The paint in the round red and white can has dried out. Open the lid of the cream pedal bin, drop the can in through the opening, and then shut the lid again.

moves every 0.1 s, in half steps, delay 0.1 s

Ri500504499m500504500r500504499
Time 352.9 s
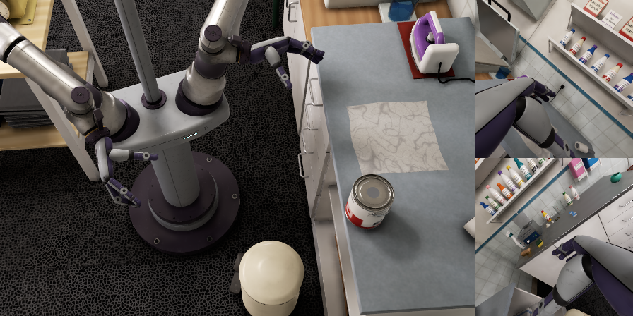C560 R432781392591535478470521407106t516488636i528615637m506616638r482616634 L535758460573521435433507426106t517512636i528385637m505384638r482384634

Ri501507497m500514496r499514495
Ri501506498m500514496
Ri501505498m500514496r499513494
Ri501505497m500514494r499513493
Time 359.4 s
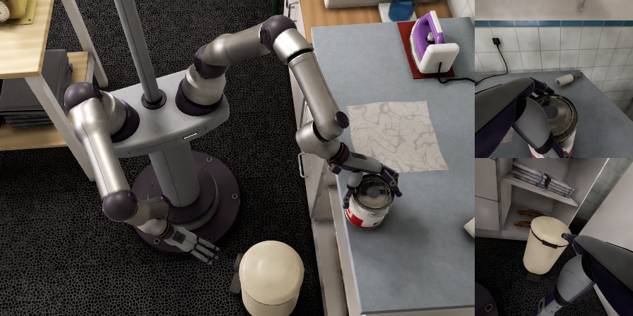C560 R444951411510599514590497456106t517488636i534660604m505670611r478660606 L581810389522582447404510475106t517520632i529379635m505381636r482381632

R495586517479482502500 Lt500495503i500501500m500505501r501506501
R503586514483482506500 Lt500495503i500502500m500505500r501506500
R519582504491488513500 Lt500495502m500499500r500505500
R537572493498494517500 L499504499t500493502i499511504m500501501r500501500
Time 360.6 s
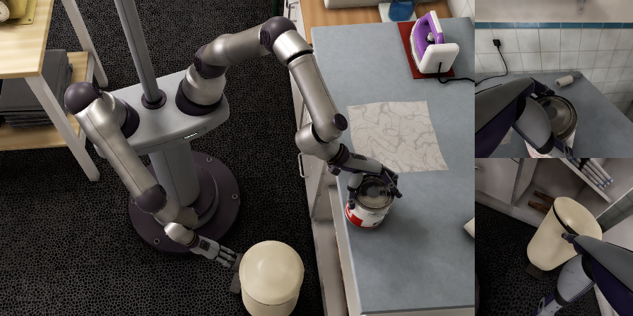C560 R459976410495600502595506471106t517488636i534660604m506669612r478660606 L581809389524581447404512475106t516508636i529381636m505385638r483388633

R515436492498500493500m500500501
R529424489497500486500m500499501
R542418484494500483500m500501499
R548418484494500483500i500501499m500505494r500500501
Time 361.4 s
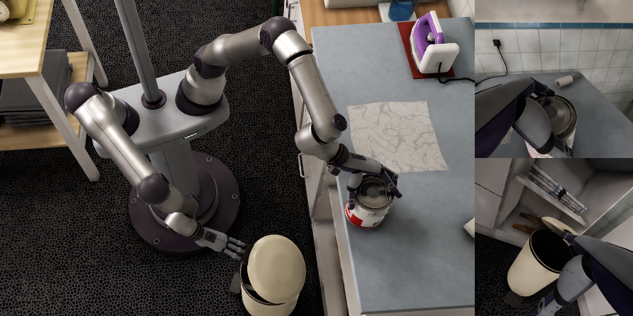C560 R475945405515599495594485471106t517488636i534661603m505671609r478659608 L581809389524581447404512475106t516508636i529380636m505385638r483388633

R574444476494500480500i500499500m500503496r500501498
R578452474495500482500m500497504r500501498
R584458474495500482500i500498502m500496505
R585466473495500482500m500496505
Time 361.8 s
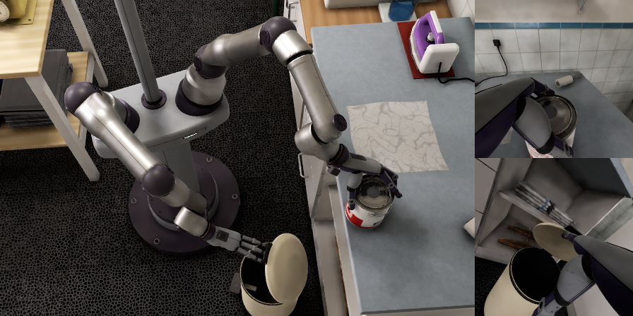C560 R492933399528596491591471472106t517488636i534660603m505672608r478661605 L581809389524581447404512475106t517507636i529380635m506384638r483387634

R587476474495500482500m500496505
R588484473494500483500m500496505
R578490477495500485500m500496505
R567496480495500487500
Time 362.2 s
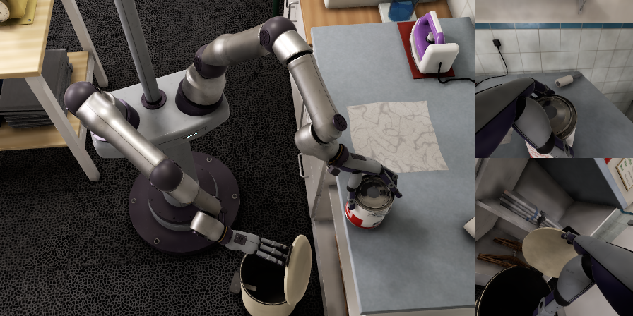C560 R511928394539591488587459473106t517488636i533659605m505666615r478662605 L581809389524581447404512475106t517507636i529380635m506384638r483387634

R549500485495500490500m500502498
R531500490497500494500m500507492
R513500495m500506493
Rm500503496
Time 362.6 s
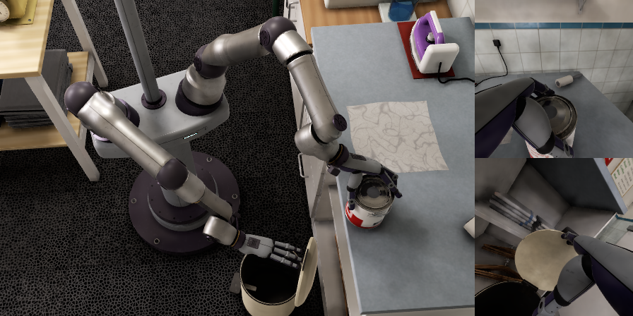C560 R521927391544589486585454474106t517488636i533659605m505669612r478662605 L581809389524581447404512475106t517507636i529380635m505384638r483387634

R500502500 Lt499477502i499526506m500515501r500510502
Li499526506r500510502
Lt500485501i499507502m500507500r501507500
Lt501475501m500514501r501512502
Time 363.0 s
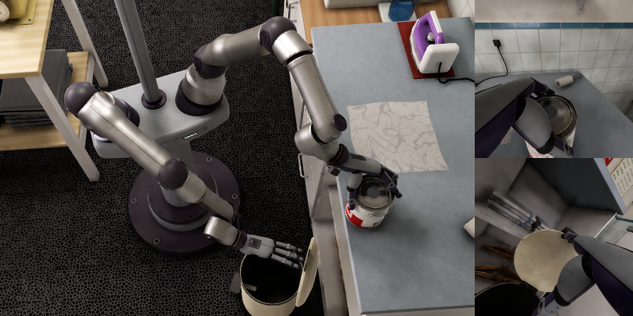C560 R521927391545588486585453474106t517488636i533659605m506670610r478662605 L581809389524581447404512475106t517507636i529380635m505384637r483387634

Lt501476501i499514504r501512502
Lt499479501i498517506m500517502r501514502
Lt497480500i498517505
L501504501i498516505
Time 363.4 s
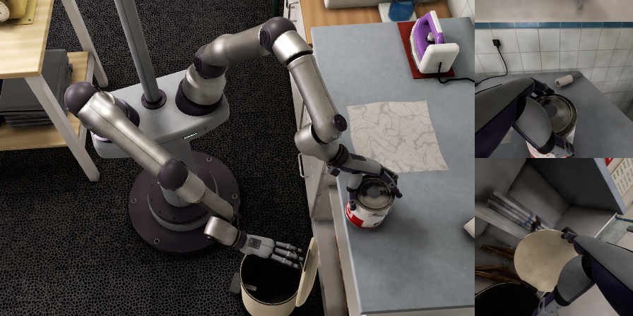C560 R521927391545588486585453474106t517488636i533659605m506670610r478662605 L581809389524582447404512475106t519504637i529378634m505383637r483386633

hold
Lt496480500
hold
hold
R483500503
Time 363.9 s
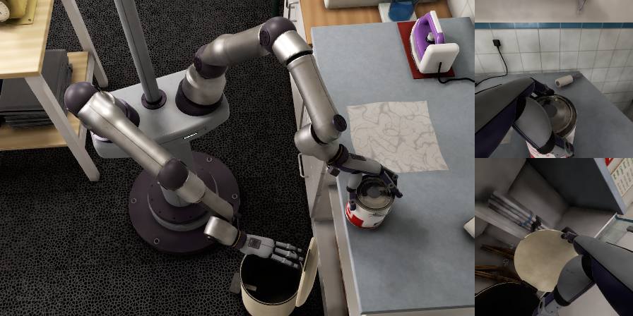C560 R521927391544588486585453474106t517488636i533659605m506670610r478662605 L581809389524581447404512475106t519504637i529378634m506383637r483386633

R463498507
R439494507m500500501
R417494507
R404494498
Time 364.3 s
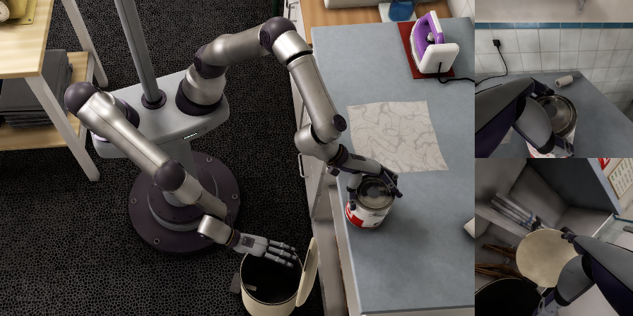C560 R511926392545588486584453474106t517488636i533659605m505670610r478662605 L581809389524581447404512475106t519504637i529378634m505382637r483386633

R398494487
R397494478m500501498 L501502501
R397496476r500500499 L501498501
R396496471 L501494501
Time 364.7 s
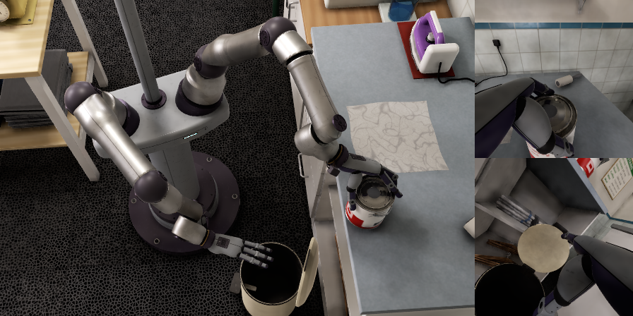C560 R489925389545588486584453474106t517488636i533659605m506671610r478662605 L581809389524582447404512475106t519504637i529378634m506382637r483386633

R397496473 L501490501
R397496473 L501486501
R397496473 L501480501
R399496474 L499472501
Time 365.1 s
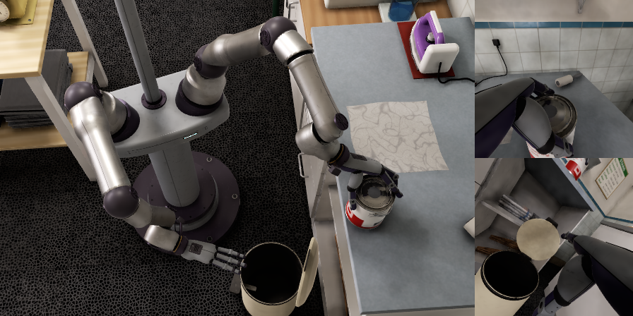C560 R467924383545588486585453474106t517488636i533659605m506671609r478662604 L581809389523582447404511475106t518503636i529378635m506382637r483386633

R399494474 L497464503
R401494474 L497458503
R407496477 L499448504
R429498483 L499452504
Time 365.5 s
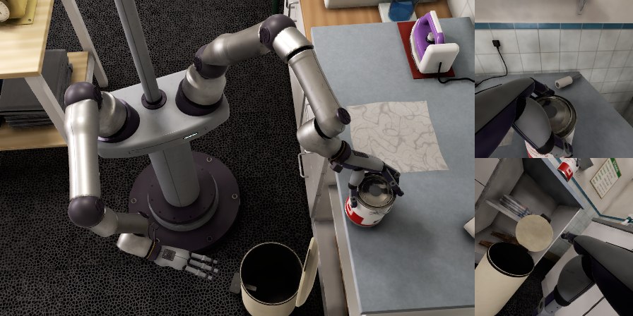C560 R445923378545588486585453474106t517488636i533659605m505671609r478662604 L581804389522582447404509475106t517503636i529380635m506382637r483386633

R454498488 L499464504503500500500
R477498492 L500480503
R493500499
hold
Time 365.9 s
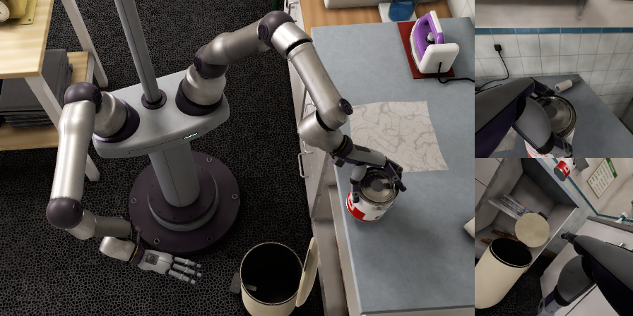C560 R436922375545588486585453474106t517488636i533659605m505671609r478662604 L581799389522582447404510475106t517503637i529380635m506382637r483386633

R500500500
L496490504
L489490503
L476490502
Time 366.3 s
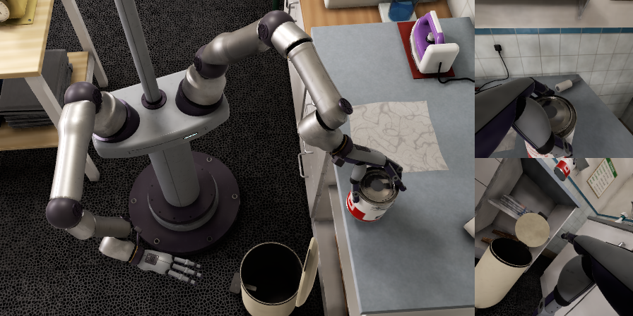C560 R436922375545588486585453474106t517488636i533659605m506671609r478662604 L580799389522582447404510475105t517502637i529380635m505382637r483386633

L460490502503502500500
L443490502
L424490503501502501500
L408492502501504501500
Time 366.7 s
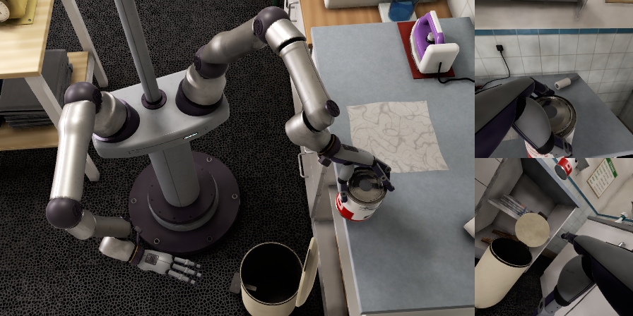C560 R436922375545588486585453474106t517488636i533659605m505671609r478662604 L568799389521582447403510476105t517502637i529380635m506382637r483386633

L400496502
L394506503503504500500
L391516503
L397528503501504501500
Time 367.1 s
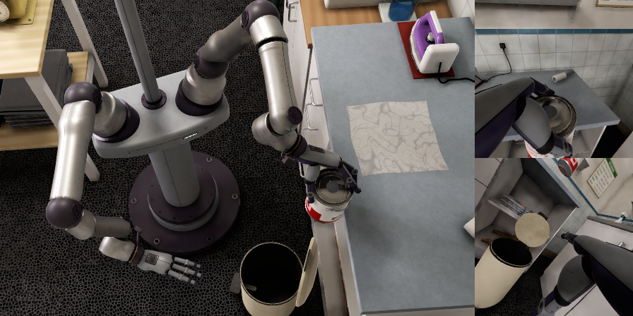C560 R436922375545588486585453474106t517488636i533659605m505671609r478662604 L546801389520582446403510479105t517502637i529380635m505382637r483386633

L402544502504506501500
L411556502504506501500
L421570503
L434580504501504501500
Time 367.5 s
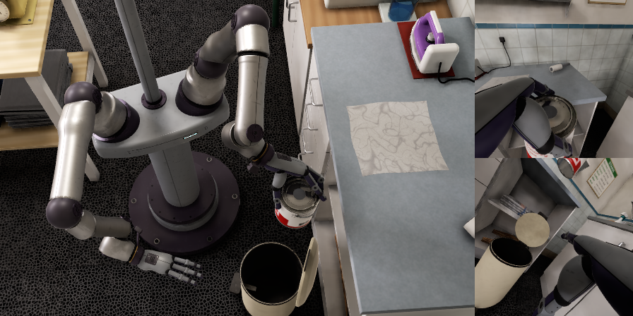C560 R436922375545588486585453474106t517488636i533659605m506671609r478662604 L527814389518582445402510482105t517503637i529380635m505382637r483386633

L448588503503506500500
L459594503
L470598503503504500500
L480598504
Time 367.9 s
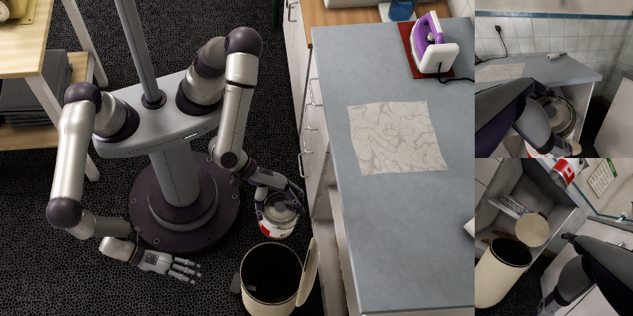C560 R436922375545588486585453474106t517488636i533659605m506671609r478662604 L517836389516582445402510486105t517503637i529380635m506382637r483386633

L487600505503502500500
L493600505503504500500
L499600504
L499600504503502500500
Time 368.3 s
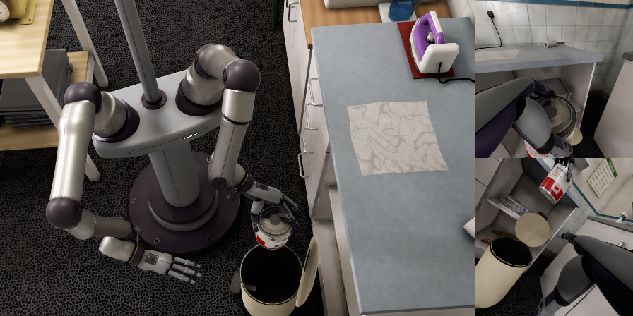C560 R436922375545588486585453474106t517488636i533659605m506671609r478662604 L516860389515582444401510489105t517502637i529380635m506382637r483386633

L500600503503502500500
L499600504503502500500
L502600504501502499500
L500600503501504499500
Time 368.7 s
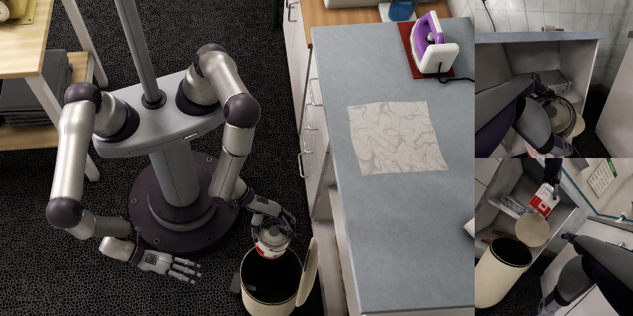C560 R436922375545588486585453474106t517487636i533659605m505671609r478662604 L516884389513582444401510491105t517502637i529380635m506382637r483386633

L500600503
L500598503503502500500
L500600503
L502598504
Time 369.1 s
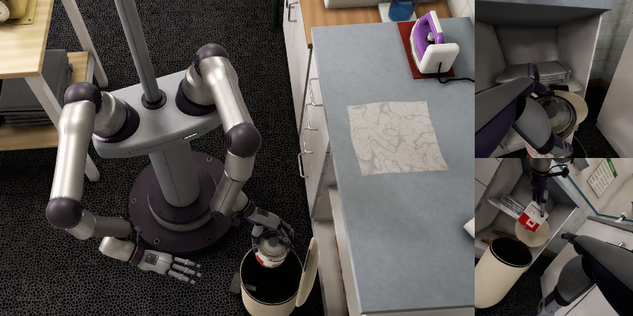C560 R436922375545588486585453474106t517487636i533659605m505671609r478662604 L515908389512582444401510493105t517502637i529380635m506382637r483386633

L500598503501502499500
L500598503
L500600503
L500600503
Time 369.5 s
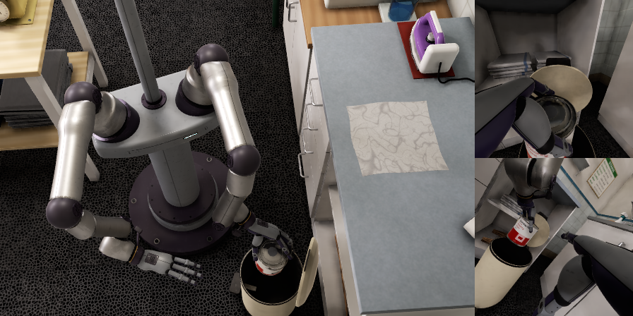C560 R436922375545588486585453474106t517487636i533659605m506671609r478662604 L515932389511582444401510494105t517502637i529380635m506382637r483386633

L501594501
L501588501
L501576501
L501560501
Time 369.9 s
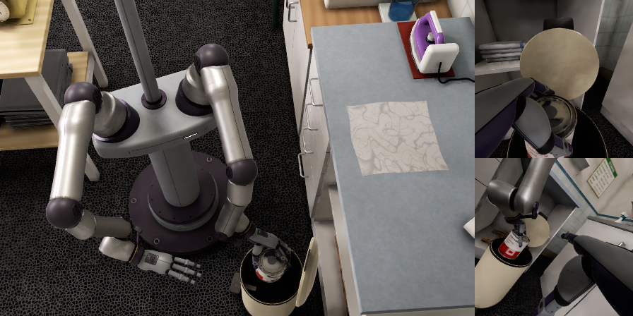C560 R436922375545588486585453474106t517487636i533659605m505671609r478662604 L515953389511582444401510494105t517502637i529380635m506382637r483386633

L501538501503502500500
L501520501
L501502501
hold
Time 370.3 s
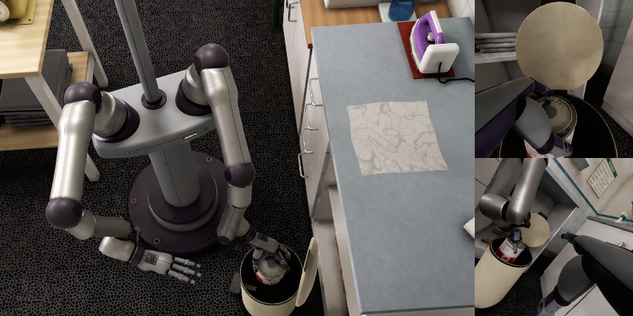C560 R436922375545588486585453474106t517487636i533659605m506671609r478662604 L515961389511582444401510495105t517502637i529380635m505382637r483386633

hold
Lt495507500i501492497m500489498r499487496
Lt494512498i501493497m500486496
Lt495511497i501494497m500486496r499487495
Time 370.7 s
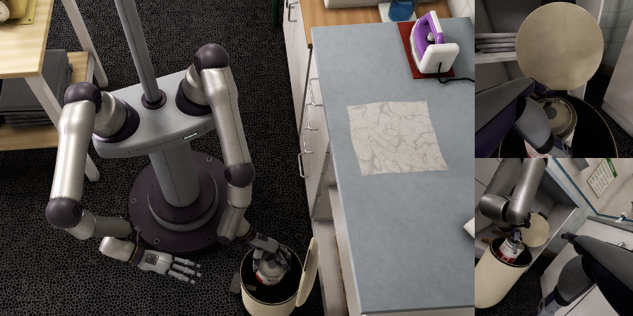C560 R436922375545588486585453474106t517487636i533659605m506671609r478662604 L516959389512582444401510495106t512509636i529376634m506374636r482377631

L496512504500500500500t497519491i501493496m500491497r499490496
L497512500t500512495m500499501r500496499
Lt501505498i500496498m500503502r500500501
Lt502498501i500500501r500501502
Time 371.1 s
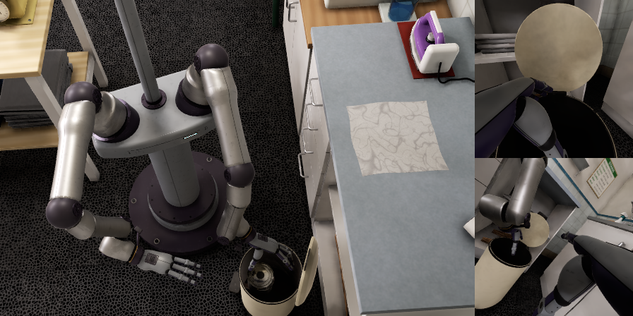C560 R436922375545588486585453474106t517487636i533659605m506671609r478662604 L516960389512582443401511495106t510524630i530370630m506368635r481370628

Lt501497502i500501501r500501501
Lt501497501
Lt500498501
hold
hold
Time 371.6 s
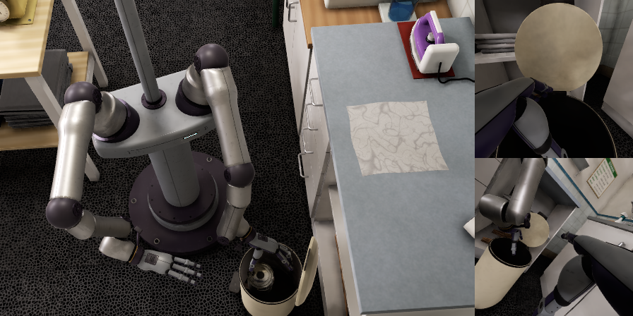C560 R436922375545588486585453474106t517487636i533659605m505671609r478662604 L516960389512582444401510495106t511520632i530371631m506370635r481371629

L500484500
L500464500501502501500
L500438500501506501500
L500416500500508500500
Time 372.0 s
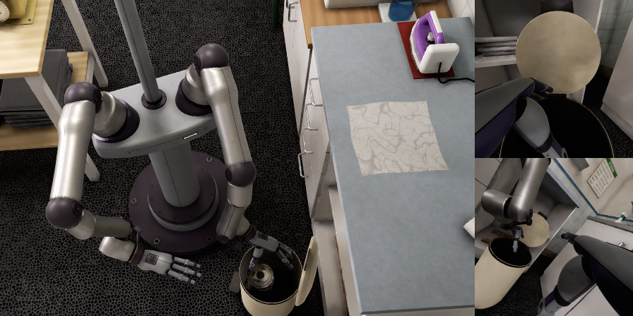C560 R436922375545588486585453474106t517487636i533659605m505671609r478662604 L515953389510582444401510497106t511520632i530371631m506370635r481371629

L500402500500510500500
L500396500500512500500
L500394503500512500500
L500396503500514500500
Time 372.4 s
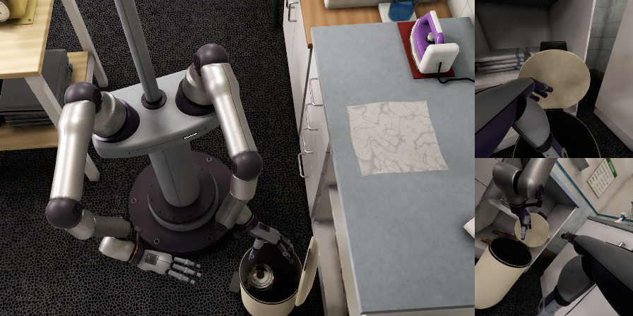C560 R436922375545588486585453474106t517487636i533659605m505671609r478662604 L515931390506582443401510505106t511520632i530371631m506370635r481371629

L499396501500516500500
L500396500500514500500
L500396500500514500500
L501396499500514500500
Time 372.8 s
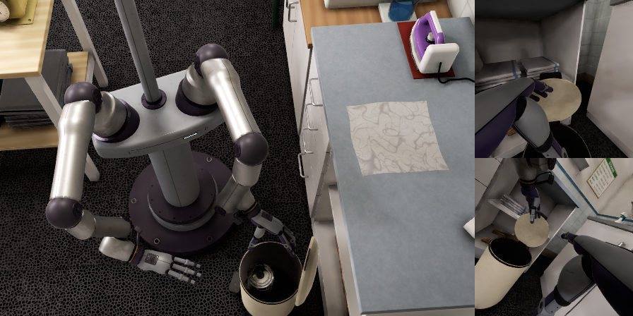C560 R436922375545588486585453474106t517487636i533659605m505671609r478662604 L515908390499582443402510516106t511520632i530371631m506370635r481371629

L511400494500516500500
L525412485500516500500
L543440477500512500500
L555470470499508501500
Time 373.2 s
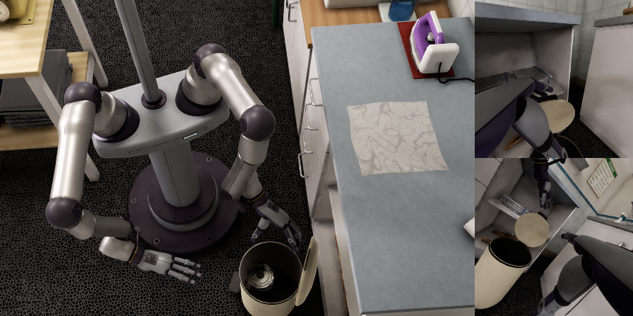C560 R436922375545588486585453474106t517487636i533659605m505671609r478662604 L520890387494582443404510526106t511520632i530371631m505370635r481371629

L562494465499508501500
L562508465500506500500
L549534474
L531556485500502500500
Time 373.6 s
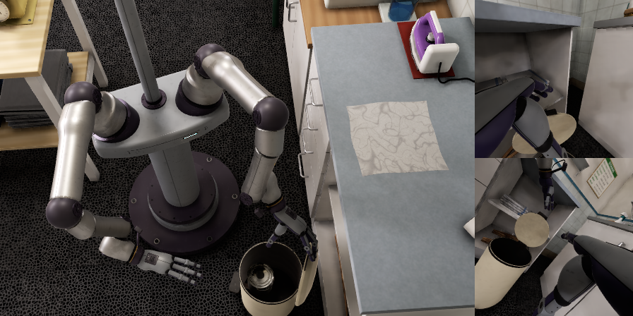C560 R436922375545588486585453474106t517487636i533659605m506671609r478662604 L532892380490582444405510530106t511520632i530371631m506370635r481371629

L508566494
L487564502
L461546510
L440524518
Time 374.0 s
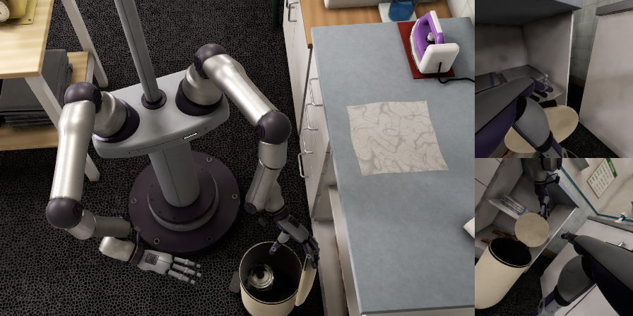C560 R436922375545588486585453474106t517487636i533659605m506671609r478662604 L530905380490582444405510531106t511520632i530371631m506370635r481371629

L430512520
L429512521r500500501
L431514521
L430520520r500501501
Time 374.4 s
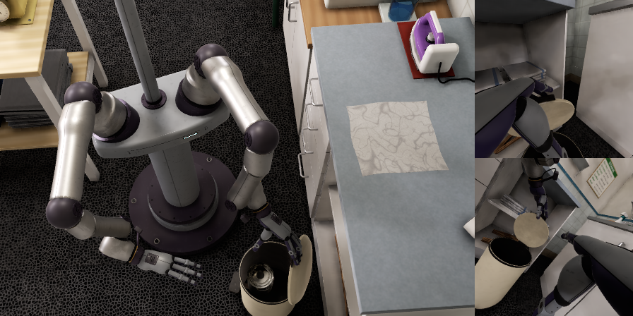C560 R436922375545588486585453474106t517487636i533659605m506671609r478662604 L514907385490582443405510531106t511520632i530371631m505370635r481370629

L431524518r500502501
L431524518r500503501
L433514520r500503501
L433498520r500501500
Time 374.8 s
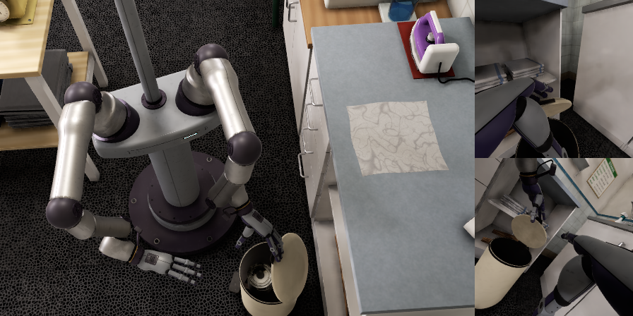C560 R436922375545588486585453474106t517487636i533659605m506671609r478662604 L500911389490582443405510531106t511520632i530371631m506370635r481372630

L438476517r500499499
L447460513r500498499
L459462511
L471472508
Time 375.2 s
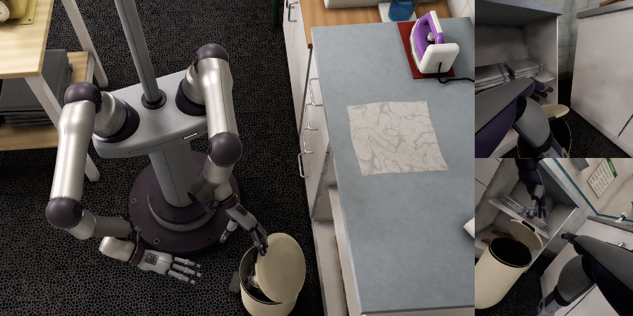C560 R436922375545588486585453474106t517487636i533659605m506671609r478662604 L488905392491582443405510531106t511520632i530371631m505370635r481371630

L485484505
hold
hold
hold
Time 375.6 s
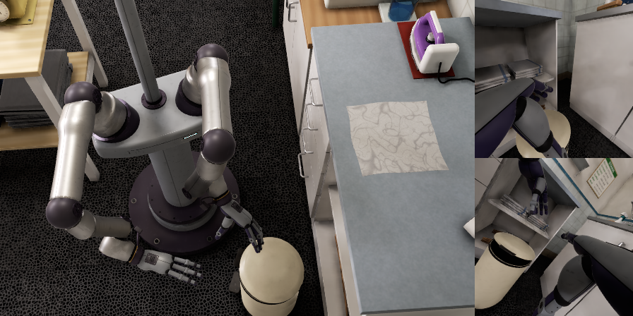C560 R436922375545588486585453474106t517487636i533659605m506671609r478662604 L486903393490582443405510531106t511520632i530371631m506370635r481371630

hold
hold
hold
hold
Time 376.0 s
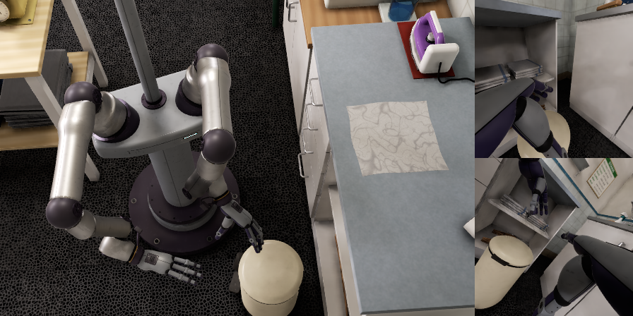C560 R436922375545588486585453474106t517487636i533659605m505671609r478662604 L486903393490582443405510531106t511520632i530371631m506370635r481371630

hold
hold
hold
hold
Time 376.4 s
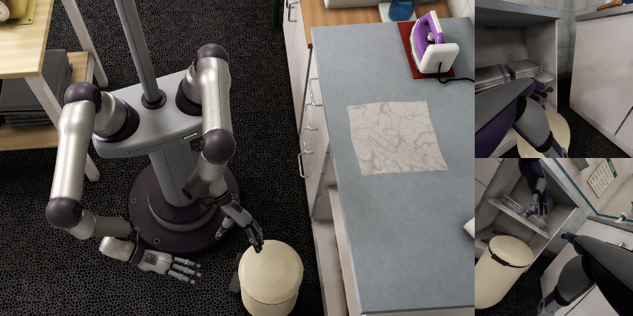C560 R436922375545588486585453474106t517487636i533659605m505671609r478662604 L486903393490582443405510531106t511520632i530371631m506370635r481371630

done
